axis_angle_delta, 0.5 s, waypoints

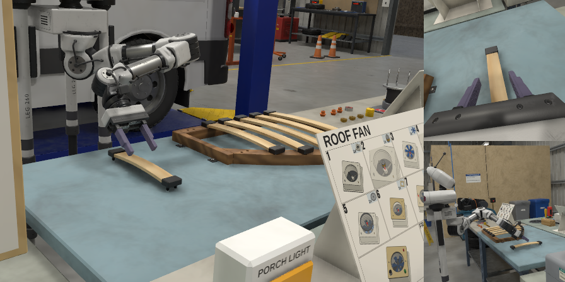R 767 -112 69, 78 1 -62, 1 -100 0, 62. Base. Camera 1738 -782 479, -69 65 -31, 67 74 6

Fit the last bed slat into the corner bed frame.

position: 0.8 0.0 -4.4; rotation: 0.19 0.92 0.35 0.1
base: 0.0 0.0 0.0
